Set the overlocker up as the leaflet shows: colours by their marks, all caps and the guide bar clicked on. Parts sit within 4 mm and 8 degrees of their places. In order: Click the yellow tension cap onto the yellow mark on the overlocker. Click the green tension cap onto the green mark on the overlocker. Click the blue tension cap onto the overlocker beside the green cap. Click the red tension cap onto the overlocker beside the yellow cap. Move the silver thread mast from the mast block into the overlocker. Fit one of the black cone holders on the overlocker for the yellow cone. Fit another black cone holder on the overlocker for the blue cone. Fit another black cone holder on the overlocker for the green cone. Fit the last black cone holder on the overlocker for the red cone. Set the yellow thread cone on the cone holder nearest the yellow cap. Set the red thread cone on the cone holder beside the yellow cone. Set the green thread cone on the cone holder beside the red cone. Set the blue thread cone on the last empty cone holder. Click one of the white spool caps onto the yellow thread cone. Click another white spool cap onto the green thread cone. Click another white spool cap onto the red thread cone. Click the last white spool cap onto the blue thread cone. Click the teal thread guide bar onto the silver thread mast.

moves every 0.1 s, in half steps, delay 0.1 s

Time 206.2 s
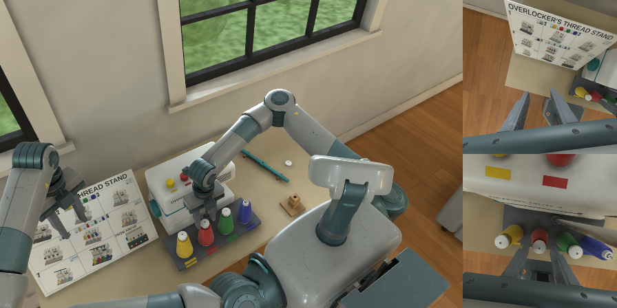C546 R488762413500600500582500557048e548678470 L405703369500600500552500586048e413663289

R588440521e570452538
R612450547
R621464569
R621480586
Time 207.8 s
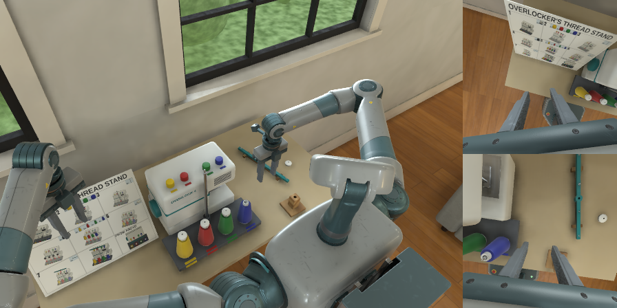C546 R547766473500600499582501557054e629681490 L405703369500600500552500586048e413663288

R573566619e575534487
R573566619
R573566619
R573566619
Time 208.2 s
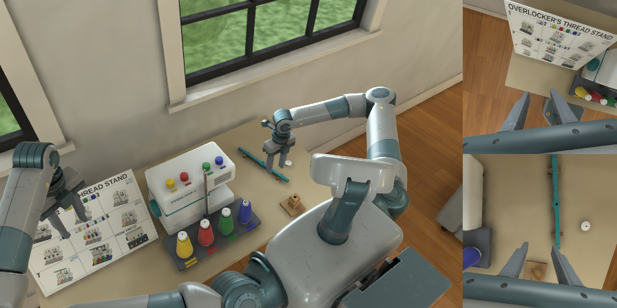C546 R557775489500600499582500557054e638685489 L405703369500600500552500586048e413663288

R576562620
R577556617
R576550613
R569540598
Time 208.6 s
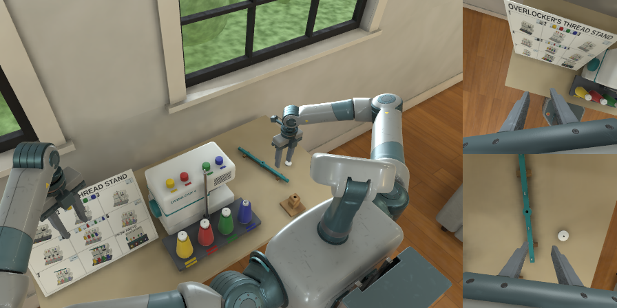C546 R569785508500600499582500557054e646690487 L405703369500600500552500586048e413663288

R554530575
R537518550
hold
hold
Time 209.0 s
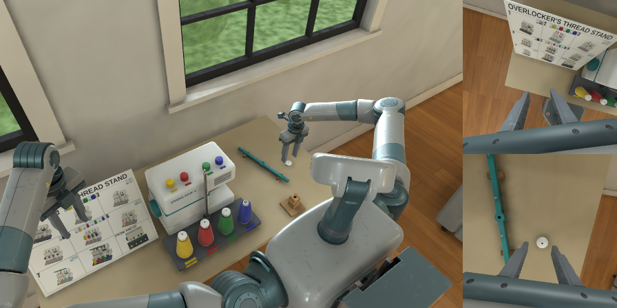C546 R577790520500600499582500557054e649693485 L405703369500600500552500586048e413663288

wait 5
R500498500
hold
hold
hold
R501508497e498516501 Le500508507
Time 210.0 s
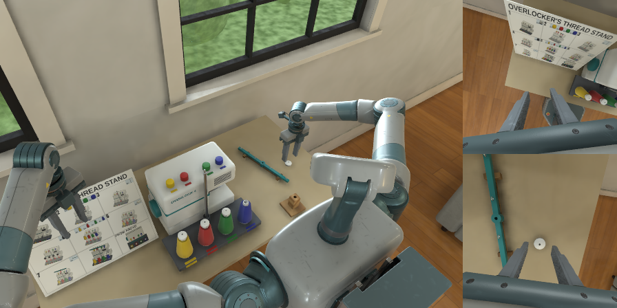C546 R577790521500600500582500557054e649693485 L405703369500600500552500586048e413662288

R501522497e492522503
R502540499e488526503
R500548500
R500548500
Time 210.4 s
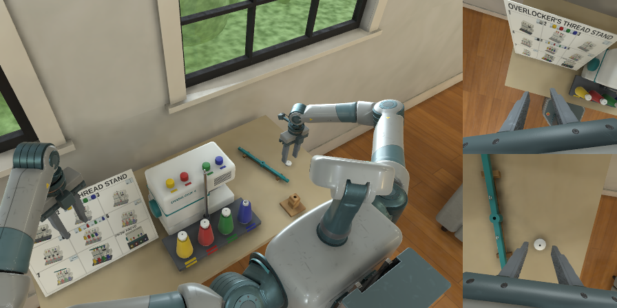C546 R577794521500600500582500557054e648696486 L405703369500600500552500586048e413663289

R502540499
R502524499
hold
hold
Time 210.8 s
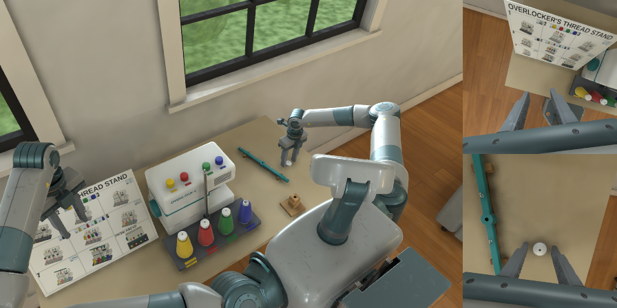C546 R577800521500600500582500557054e647699486 L405703369500600500552500586048e413663289

R501500497501500502460
R501498497501500502460
R502498499500500500460
R502498499500500500490
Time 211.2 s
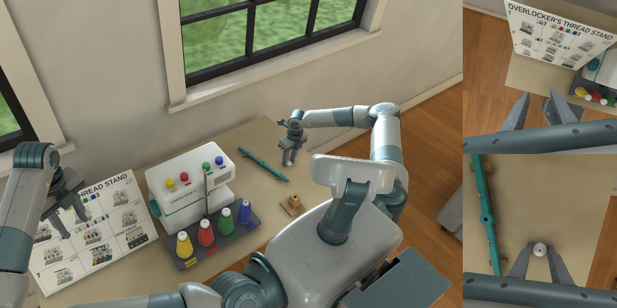C546 R577800521500600500582500557030e647699486 L405703369500600500552500586048e413663289

R500496500500500500490
R499486498500500500490
R499468496
R492442484
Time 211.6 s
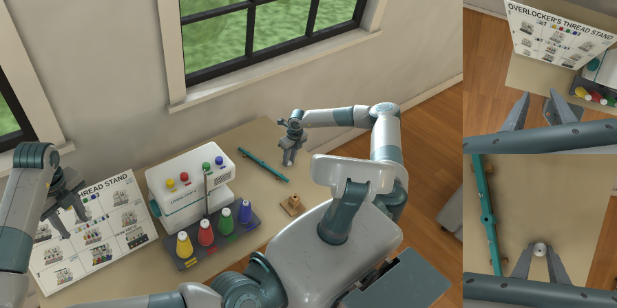C546 R577800521500600500582500557030e647699486 L405703369500600500552500586048e413663289

R483418466
R466404441
R454400418
R443402401e484460508
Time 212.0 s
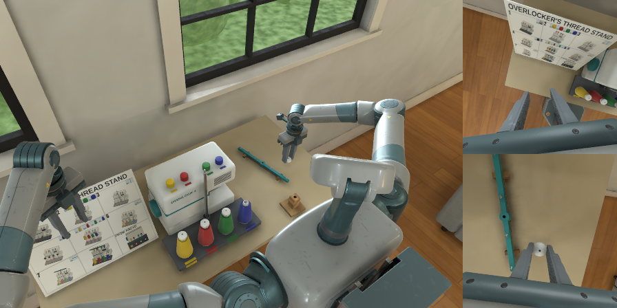C546 R573786514500600500582500557030e649693485 L405703369500600500552500586048e413663289

R436408391e475460509
R433416386e463460512
R431424380
R429432377 L502498499
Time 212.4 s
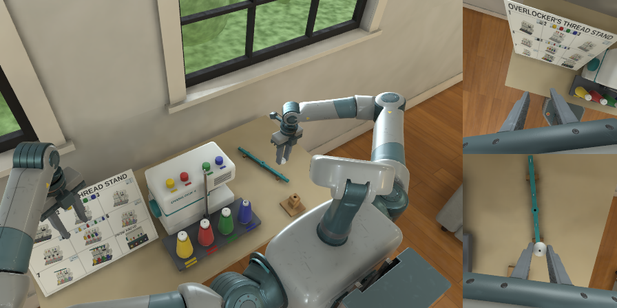C546 R563773499500600501582500557030e647688486 L405703369500600500552500586048e413663289

R425436374
R422444374
R422448374e402466518
R421452372
